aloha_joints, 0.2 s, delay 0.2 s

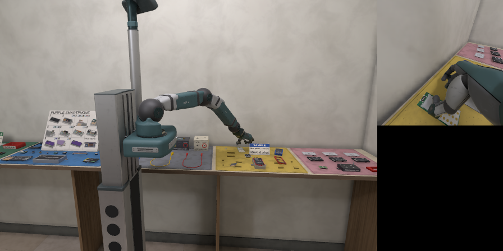R joints -51 78 55 -2 50, 540 639 890, -13 57 -81, 97 23 1, 29, tips 16 17 107, 16 77 108, 6 43 74. Torso joints 743. Base. Camera 359 -1070 1405, -12 97 -22, 99 12 -1
[-0.882, 1.356, 0.954, -0.038, 0.864, 0.30, 0.016, 0.017, 0.107, 0.016, 0.077, 0.108, 0.006, 0.043, 0.074, 0.743, 0.000, 0.000, 0.000]

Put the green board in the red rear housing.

[-0.890, 1.356, 0.998, -0.081, 0.876, 0.30, 0.016, 0.017, 0.107, 0.016, 0.078, 0.108, 0.006, 0.043, 0.074, 0.743, 0.000, 0.000, 0.000]
